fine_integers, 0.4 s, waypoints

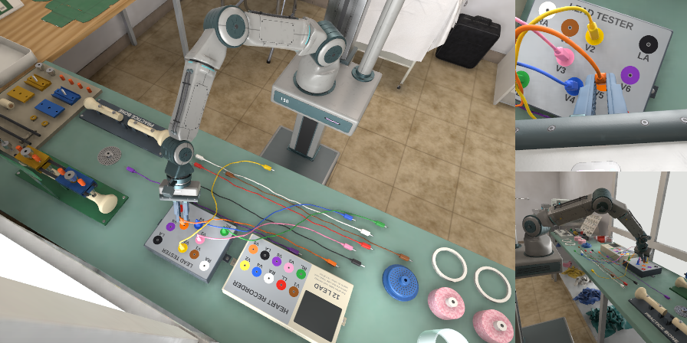R 750 -126 99, 48 25 -84, 45 -89 -1, 12. Base. Camera 951 207 958, -46 -21 -86, -49 87 5
74994,-12648,9851,-28092,-6719,-8251,1187,0,0,0

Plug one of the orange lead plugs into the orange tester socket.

75017,-12813,8386,-28092,-6721,-8261,0,1,0,1
